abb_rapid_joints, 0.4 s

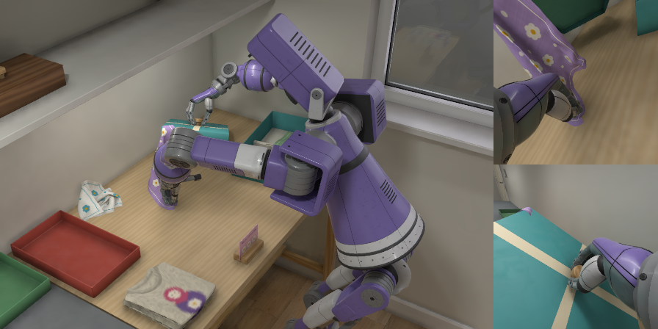R joints 105 41 -82 45 129 -58 -33, 664 -238 177, -12 44 -89, 87 48 12, 17, tips 16 33 123, 22 62 124, 4 68 124, -12 62 122. L joints 124 16 -145 80 49 -4 69, 593 44 26, 3 -2 -100, -73 68 -4, 0, tips 13 -49 122, 21 -47 125, 3 -45 125, -12 -47 121. Torso joints 425. Base. Camera -444 1368 1281, 41 -73 -55, -87 -49 0
T_ROB_R: MoveAbsJ [105.3,41.0,-82.1,45.4,129.2,-57.9,-33.2], vmax, fine, tool0;
T_ROB_R: g_MoveTo 16.9;
T_ROB_R: Set_thumb [16.1,33.1,123.5];
T_ROB_R: Set_index [21.9,62.5,124.2];
T_ROB_R: Set_middle [4.5,67.5,124.3];
T_ROB_R: Set_ring [-12.4,62.1,121.8];
T_ROB_L: MoveAbsJ [124.5,15.9,-145.2,80.1,49.5,-4.4,69.3], vmax, fine, tool0;
T_ROB_L: g_MoveTo 0.0;
T_ROB_L: Set_thumb [13.1,-48.6,121.5];
T_ROB_L: Set_index [21.4,-47.2,124.6];
T_ROB_L: Set_middle [2.7,-45.3,124.7];
T_ROB_L: Set_ring [-12.2,-46.9,121.4];
Set_torso [425.3];
Set_base [0.0,0.0,0.0];

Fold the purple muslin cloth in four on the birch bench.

T_ROB_R: MoveAbsJ [105.3,41.1,-82.1,45.5,129.2,-57.9,-33.2], vmax, fine, tool0;
T_ROB_R: g_MoveTo 2.1;
T_ROB_R: Set_thumb [18.7,58.1,113.5];
T_ROB_R: Set_index [19.9,45.3,117.9];
T_ROB_R: Set_middle [5.5,57.5,120.4];
T_ROB_R: Set_ring [-12.4,62.0,121.8];
T_ROB_L: MoveAbsJ [125.9,16.4,-145.6,81.6,49.8,-4.5,69.4], vmax, fine, tool0;
T_ROB_L: Set_thumb [18.6,-71.8,108.2];
T_ROB_L: Set_index [18.7,-29.3,115.2];
T_ROB_L: Set_middle [5.3,-37.6,119.6];
Set_base [-0.1,0.0,0.0];
